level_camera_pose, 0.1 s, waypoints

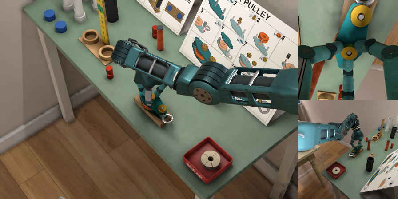R -32 1249 961, 1 100 1, -92 1 -38, 22, tips 0 -18 151, 18 10 151, -17 10 152. Base. Camera 1316, -2 80 60, 100 3 0
R492812490501600501408501462022t500500500i500500500m500500500 B500500500

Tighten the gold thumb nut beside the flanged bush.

R492812490500600501409500457023t500499500i501500500m499501500
